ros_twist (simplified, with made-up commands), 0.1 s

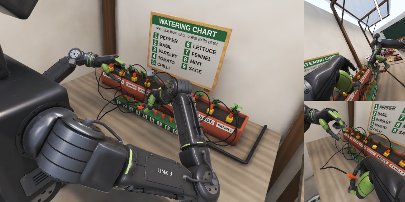R 443 -82 171, -35 41 -84, 84 54 -9, 5, tips 18 27 107, 19 51 108, 6 45 62, -10 43 56, -22 41 51. L 487 66 253, 18 -75 -64, -39 54 -74, 23, tips 15 -20 124, 15 -73 125, 7 -43 74, -10 -40 66, -21 -39 60. Base. Camera -101 -469 664, 70 45 -56, 58 -81 8

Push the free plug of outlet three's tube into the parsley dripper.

right_twist: {linear: {x: 0.034, y: 0.200, z: 0.076}, angular: {x: 0.40, y: 0.11, z: 0.58}}
right_gripper: {position: 0.000}
right_thumb: {thumb_x: 0.000, thumb_y: 0.000, thumb_z: 0.000}
right_index: {index_x: 0.000, index_y: 0.000, index_z: 0.000}
right_middle: {middle_x: 0.000, middle_y: 0.000, middle_z: 0.000}
right_ring: {ring_x: 0.000, ring_y: 0.000, ring_z: 0.000}
right_little: {little_x: 0.000, little_y: 0.000, little_z: 0.000}
left_twist: {linear: {x: -0.066, y: -0.056, z: -0.019}, angular: {x: 0.00, y: 0.02, z: -0.11}}
left_gripper: {position: 0.023}
left_thumb: {thumb_x: 0.000, thumb_y: 0.000, thumb_z: 0.000}
left_index: {index_x: 0.000, index_y: 0.000, index_z: 0.000}
left_middle: {middle_x: 0.000, middle_y: 0.000, middle_z: 0.000}
left_ring: {ring_x: 0.000, ring_y: 0.000, ring_z: 0.000}
left_little: {little_x: 0.000, little_y: 0.000, little_z: 0.000}
cmd_vel: {linear: {x: 0.000, y: 0.000}, angular: {z: 0.00}}
